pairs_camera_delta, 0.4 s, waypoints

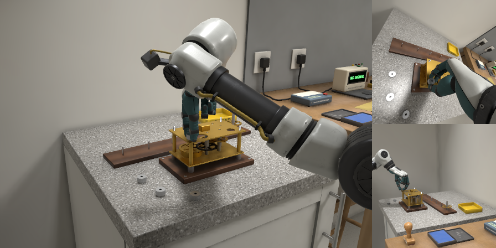R 14 19 716, -1 95 32, -11 -32 94, 11, tips 14 34 125, 24 62 126, 6 58 125, -10 40 60, -21 39 54. Base. Camera 1227, 0 -95 -32

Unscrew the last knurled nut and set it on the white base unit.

position x=+0 y=+0 z=+1 rotation rx=+0.2 ry=-51.2 rz=-17.6 grip=-11 thumb thumb_x=+2 thumb_y=+13 thumb_z=-4 index index_x=-1 index_y=-8 index_z=-2 middle middle_x=+0 middle_y=-4 middle_z=-2 ring ring_x=+0 ring_y=+1 ring_z=-3 little little_x=+0 little_y=+0 little_z=-2 | base forward=+0 left=+0 turn_left=+0.0
